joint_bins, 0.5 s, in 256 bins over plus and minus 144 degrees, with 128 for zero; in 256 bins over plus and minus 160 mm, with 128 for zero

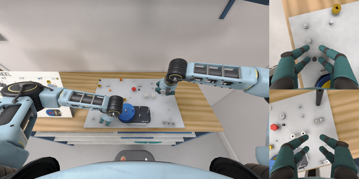R joints 97 51 -101 121 -107 81 -4, 464 -178 147, 29 -7 -95, -26 -97 0, 27, tips 19 -22 131, 19 22 131, -19 22 131, -19 -22 131. L joints 78 36 -107 124 -118 101 77, 341 175 33, 11 42 -90, 97 -25 0, 22, tips 19 19 131, 19 -19 131, -19 -18 131, -19 19 131. Torso joints 748. Base. Head 0 52. Camera 128 0 581, 62 0 -78, 0 -100 0

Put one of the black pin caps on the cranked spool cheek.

128 128 128 128 128 128 128 62 128 128 128 128 128 128 128 128 128 128 128 128 128 128 128 128 128 128 128 23 128 122 127 128 134 128 128 133 127 128 124 127 128 128 128 128 128 128
